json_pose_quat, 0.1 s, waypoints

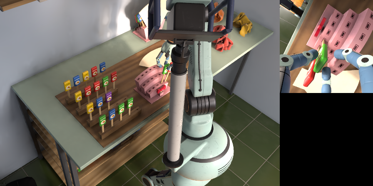R 325 -172 186, -1 19 -98, 100 2 -1, 34, tips 0 -26 146, 22 12 147, -22 12 146. Base. Camera -436 800 1242, 48 -50 -73, -67 -74 6
{"arm": {"position": [0.325, -0.172, 0.186], "rotation": [0.073, -0.697, -0.710, -0.065], "gripper": 0.034, "thumb": [0.000, -0.026, 0.146], "index": [0.022, 0.012, 0.147], "middle": [-0.022, 0.012, 0.146]}, "base": [0.000, 0.000, 0.000]}

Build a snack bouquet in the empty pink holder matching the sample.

{"arm": {"position": [0.324, -0.173, 0.193], "rotation": [0.078, -0.700, -0.707, -0.063], "thumb": [0.000, -0.025, 0.146], "index": [0.021, 0.012, 0.147]}, "base": [-0.001, 0.000, 0.000]}
